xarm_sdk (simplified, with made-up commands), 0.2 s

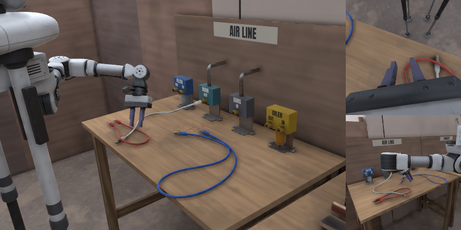R 596 -94 109, -46 -14 -88, -25 97 -2, 31. Camera -365 -1060 680, 73 58 -37, 60 -80 -8
arm.set_servo_cartesian([595.6, -93.8, 109.4, -178.6, -28.4, -166.0])
arm.set_gripper_position(243)

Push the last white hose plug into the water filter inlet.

arm.set_servo_cartesian([620.4, -35.8, 106.7, -179.9, -28.5, -173.2])
